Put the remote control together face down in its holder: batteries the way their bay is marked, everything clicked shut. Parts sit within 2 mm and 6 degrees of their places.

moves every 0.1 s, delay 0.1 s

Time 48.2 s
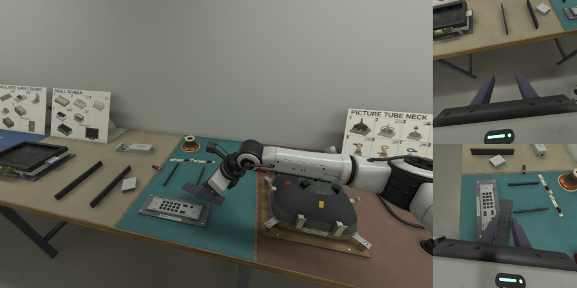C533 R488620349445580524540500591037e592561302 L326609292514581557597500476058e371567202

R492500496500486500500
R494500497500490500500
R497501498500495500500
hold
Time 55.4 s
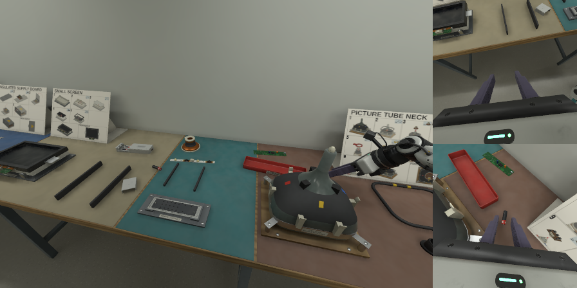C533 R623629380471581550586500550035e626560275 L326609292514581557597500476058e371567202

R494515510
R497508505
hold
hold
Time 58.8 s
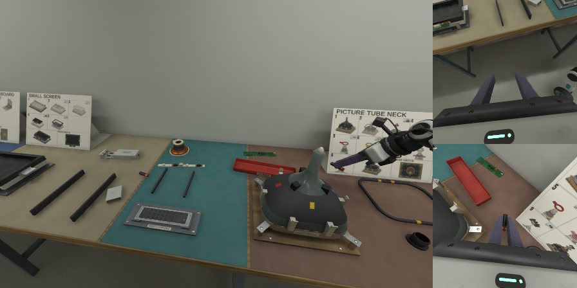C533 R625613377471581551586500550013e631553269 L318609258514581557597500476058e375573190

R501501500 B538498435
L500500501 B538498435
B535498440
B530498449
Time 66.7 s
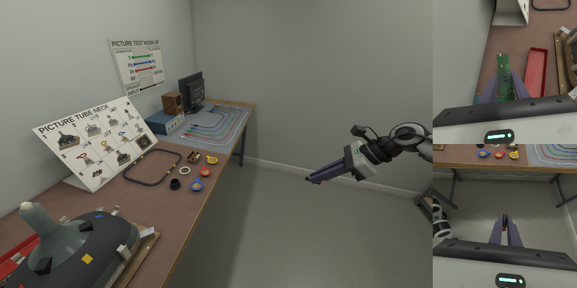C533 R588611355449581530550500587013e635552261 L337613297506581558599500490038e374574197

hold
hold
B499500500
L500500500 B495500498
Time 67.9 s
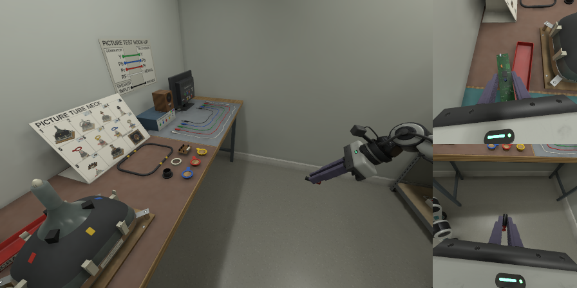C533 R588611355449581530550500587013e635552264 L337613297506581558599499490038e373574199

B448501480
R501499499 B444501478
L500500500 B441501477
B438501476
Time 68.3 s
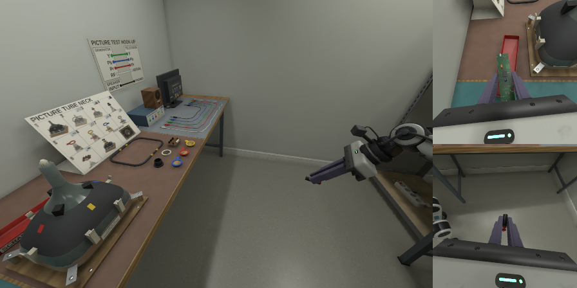C533 R588611355449581530550500587013e634552265 L337613297506581558599499490038e373574199

B435502475
L500500500 B432502474
B431502473
B430502473
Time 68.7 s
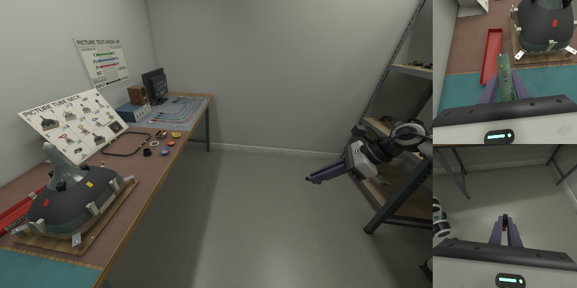C533 R588611355449581530550500587013e635552261 L337613297506581558599499490038e374574197

B429502473
L500500500 B428502473
B428502472
B429501472
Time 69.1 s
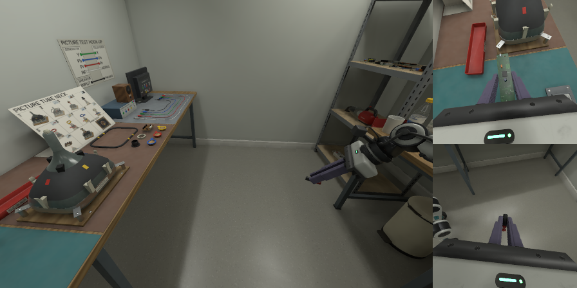C533 R588611355449581530550500587013e634552266 L337613297506581558599499490038e373574200

B430501473
B432502474
B434502475
B436501475
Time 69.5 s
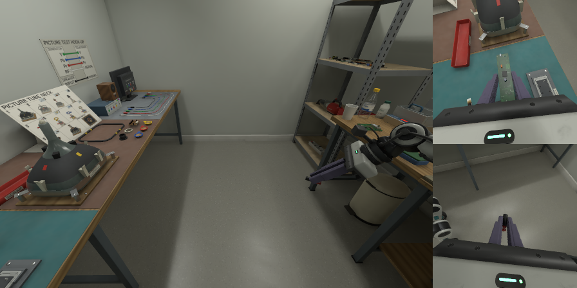C533 R588611355449581530550499587013e634552266 L337613297506581558599500490038e373574199

B439501476
B443501478
B446501480
B450501481
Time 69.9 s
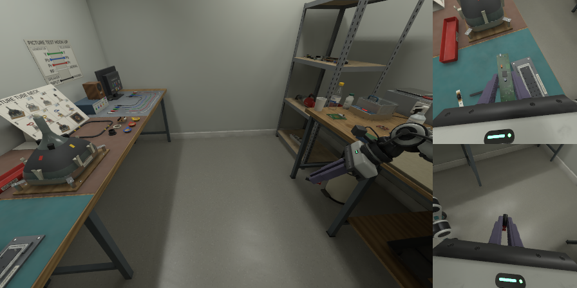C533 R588611355449581530550499587013e635552261 L337613297506581558599499490038e374574197

B454501482
R499501501 L499500499 B459501484
B464501486
B469500488
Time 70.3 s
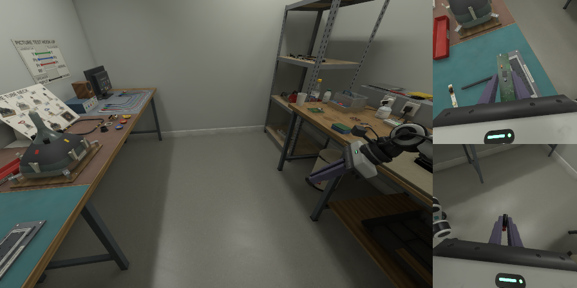C533 R588611355449581530550499587013e635552261 L337613297506581558599499490038e374574197

B474500490
B480500492
B486500495
L500501501 B492500497
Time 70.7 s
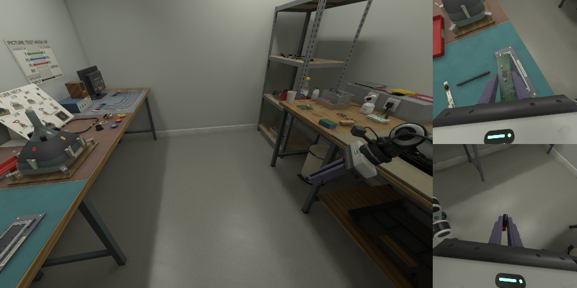C533 R588611355449581530550499587013e635552261 L337613297506581558599499490038e374574197

hold
hold
hold
hold
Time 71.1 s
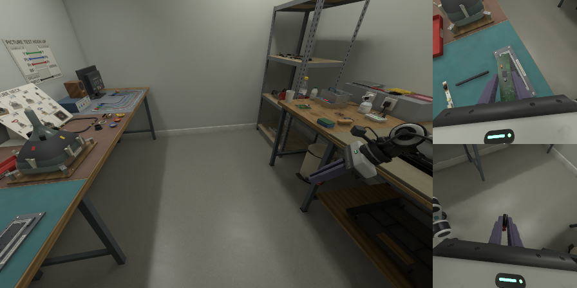C533 R588611355449581530550500587013e635552261 L337613297506581558599499490038e374574197

L500500499
L498504498500496500500
L495508496500492500500
L492512493500489500500
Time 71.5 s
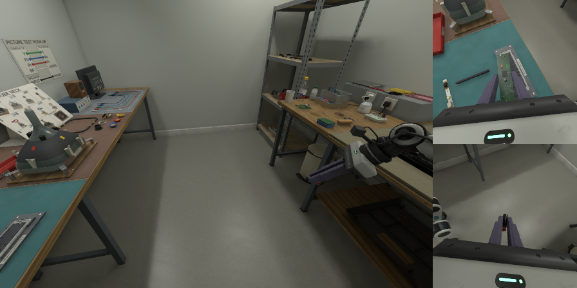C533 R588611355449581530550500587013e635552261 L336614296503581558600500496038e375575196

L491514491500486500500
L492512493500487501500
L494509494500491501500
L497505497500495500500
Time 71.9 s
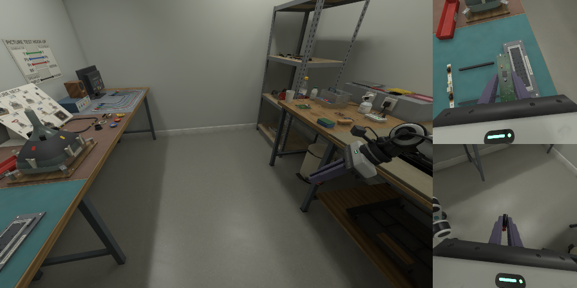C533 R588611355449581530550500587013e635552261 L333619293492581558599500513038e377579192

L499501499
hold
hold
L507503509
L516507520500499500500
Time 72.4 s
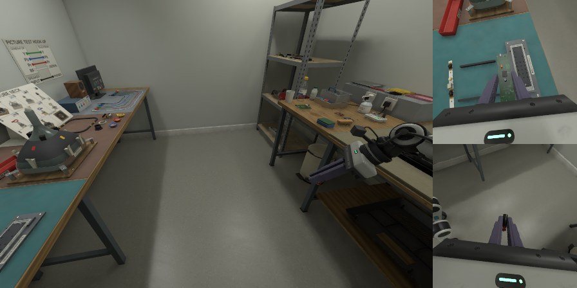C533 R588611355449581530550500587013e635552261 L333620293491581558599500516038e377580192

L523509530
L527512534501499500500
L521515527
L513516516
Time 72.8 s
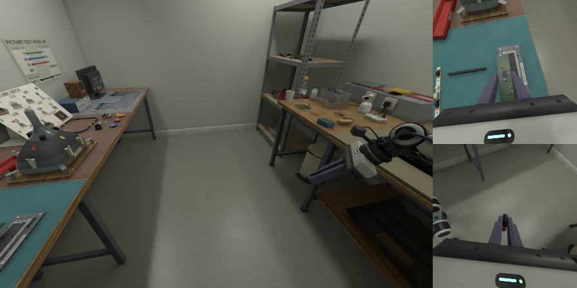C533 R588611355450581530550500587013e635552261 L343625306490581558598500517038e376580198

L506513507
L502509502500499500500
L501506500
L500504500500500500500
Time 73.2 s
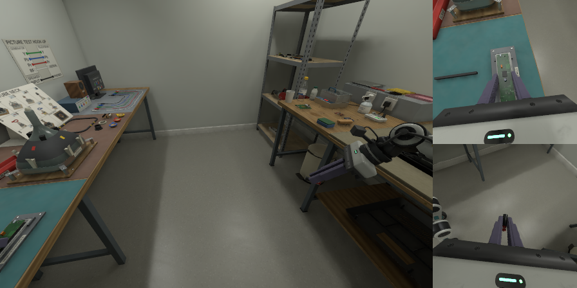C533 R588611355449581530550500587013e635552261 L345630309489581558598500518038e377581199

L499503500
hold
hold
L500501500500500500511
hold
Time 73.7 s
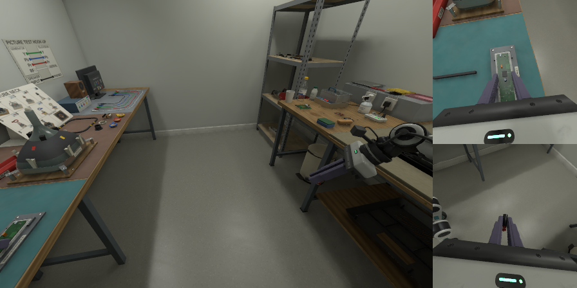C533 R588611355449581530550500587013e635552261 L345631309490581558598500518038e377582199

hold
hold
hold
hold
R491500494500496500500 L501489498
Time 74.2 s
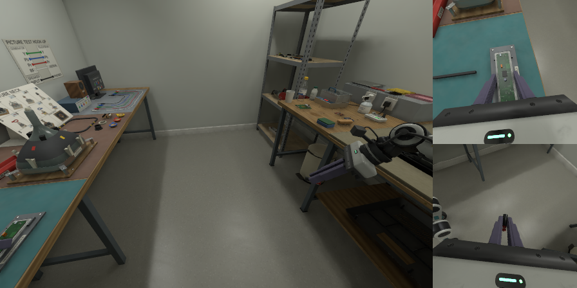C533 R588611355449581530550500587013e635552261 L345631309490581558598500518049e377582199

R481501487500492500500 L504477496500502500523
R470501481500488500500 L513472496500507500500e497492496
R463501476500484500500 L523474498499512500500
R459502473499482500500 L529482502499516500500
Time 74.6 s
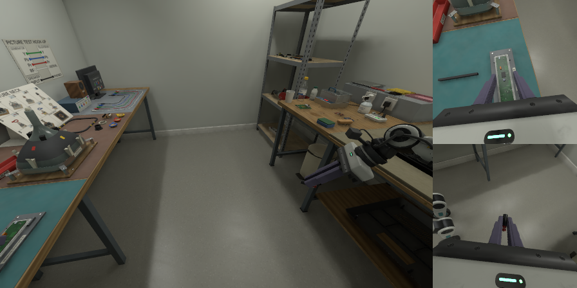C533 R578611349446581522537499593013e635552262 L349622308494581559599500511057e376579197

R459502473499482501500 L532491504500518500500
R459502473500482501500 L532495504500518499500
R460501473500482500500 L531495504499518499500
R460501474500483500500 L531495504499518500500
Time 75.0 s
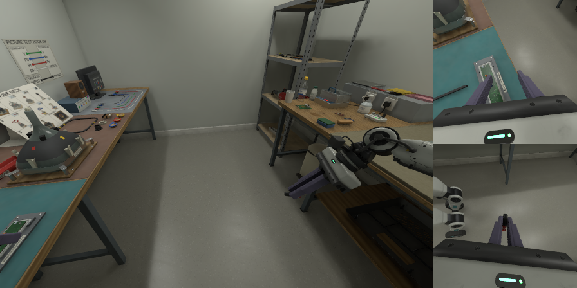C533 R562612338442581508514499599013e634554264 L361618309507581558599500487072e375577198

R462501475500484500500 L531495504500517500500
R469501479499486500500 L532495504500517500500
R478500485499490501500 L531495504500518500500
R489500492500495501500 L531495503500518500500
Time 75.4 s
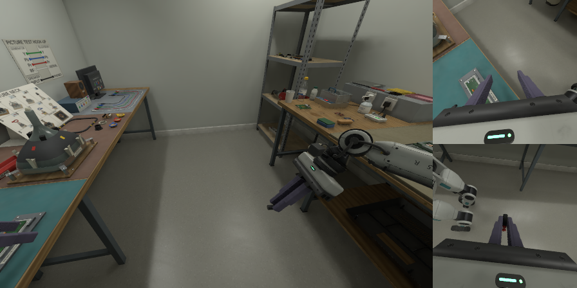C533 R545613326442581493487500599013e629557272 L377615311524582552591501458072e373574204

L530495503500517499500
R500500500 L524496502500514499500
L517497502500510500500
L509499501499505500500
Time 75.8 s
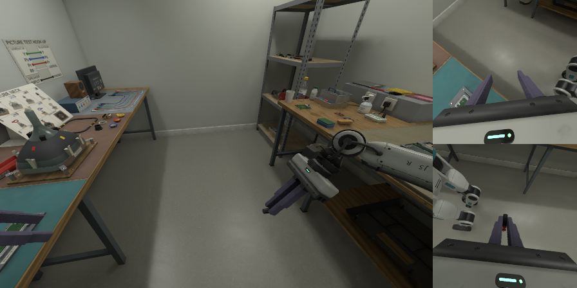C533 R543613325442581491485500599013e629557272 L389613312536582545578500438072e373575209

hold
hold
hold
hold
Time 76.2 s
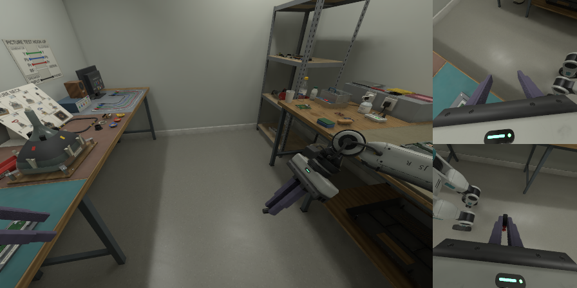C533 R543613325442581491485500599013e629557272 L390613312537582543577500436072e373575210

B502500504
B506500511
L500500500 B509500519
B512500527
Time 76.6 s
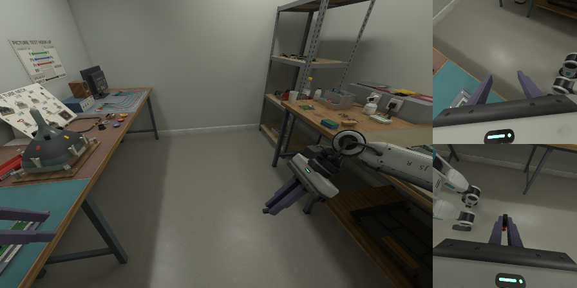C533 R543613325442581491485500599013e629557272 L390613312537582544577500436072e373575210

R499500500 L499500499 B516501534
B520501541
R499500501 B523501548
B525501554
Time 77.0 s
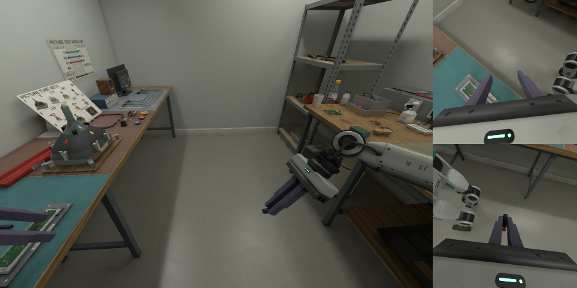C533 R543613325442581491485500599013e629557272 L390613312537582544577500436072e373575210

B527501559
B530502564
L499500499 B533502569
R499500500 B534502572
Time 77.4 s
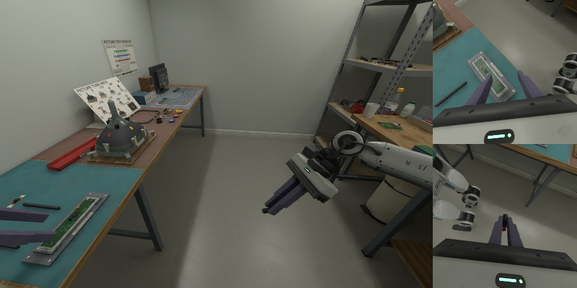C533 R543613325442581491485500599013e629557272 L390613312537582544577500436072e373575210

R499500500 B535503575
B536503578
B537503580
B538503581
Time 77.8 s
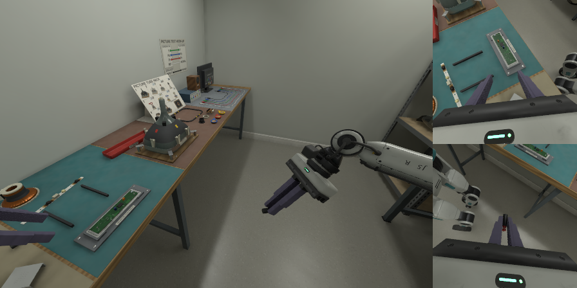C533 R543613325442581491485500599013e629557272 L390613312537582544577500436072e373575209

R500500500 B538503581
B538502580
B537502578
B535503576
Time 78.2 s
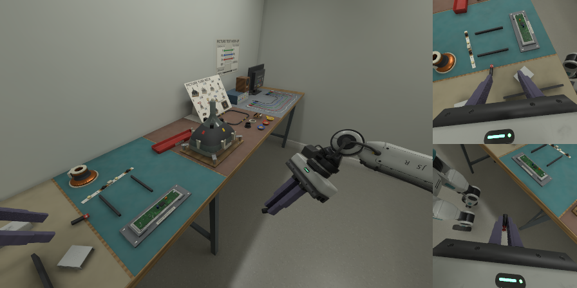C533 R543613325442581491485500599013e628557272 L390613312537582544577500436072e373575209

B534503574
B533502570
B531502566
L501500500 B528502561
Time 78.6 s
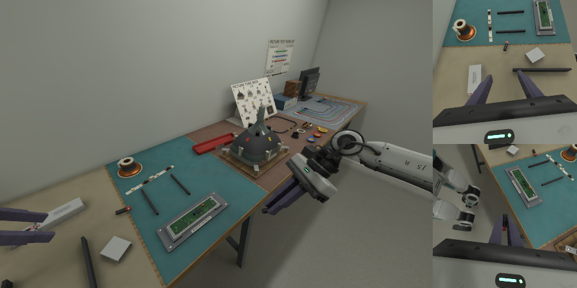C533 R543613325442581491485500599013e628557272 L390613312537582544577500436072e373575209

B526501556
B523501549
R501500500 B520501543
L500500500 B517500536
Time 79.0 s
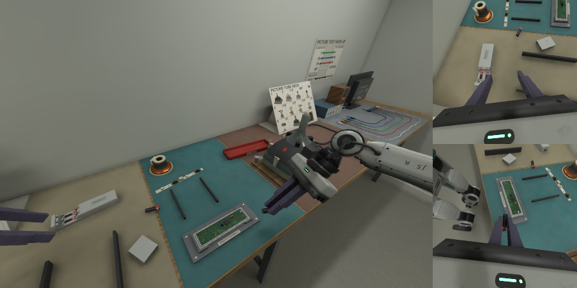C533 R543613325442581491485500599013e630557269 L390613312537582544577500436072e373575211

B514500529
R501500500 L501500501 B510500521
B506500514
R501500499 L501500500
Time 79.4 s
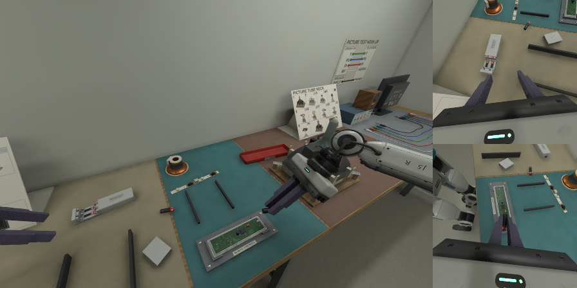C533 R543613325442581491485500599013e629557272 L390613312537582544577500436072e373575210

hold
hold
R500499500
hold
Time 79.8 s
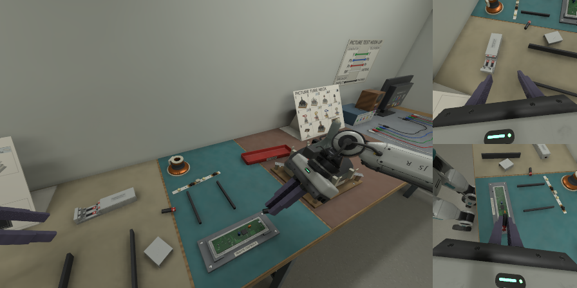C533 R543613325442581491485500599013e629557272 L391613312537582544577500436072e373575210

hold
hold
L502502509500503500500
L504504520500506500500
L506506533501510499500
